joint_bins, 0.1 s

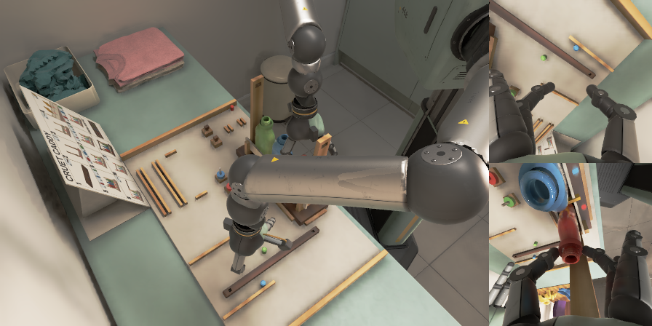R joints 93 -3 -102 97 -64 3 -5, 383 164 204, -7 22 -97, -96 -28 1, 34, tips 0 -27 145, 23 88 141, 0 25 146, -23 80 144. L joints 100 51 -124 88 -63 7 8, 549 388 147, 0 -1 -100, 47 88 0, 50, tips 0 35 145, 23 -101 131, 0 -33 147, -23 -101 131. Torso joints 843. Base. Camera 569 718 949, -3 -60 -80, -100 7 -1

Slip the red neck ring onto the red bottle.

128 128 128 128 128 128 128 39 128 127 129 128 128 128 128 130 130 128 129 127 128 128 128 128 128 128 128 97 128 126 128 128 128 128 128 130 128 128 128 128 128 128 128 128
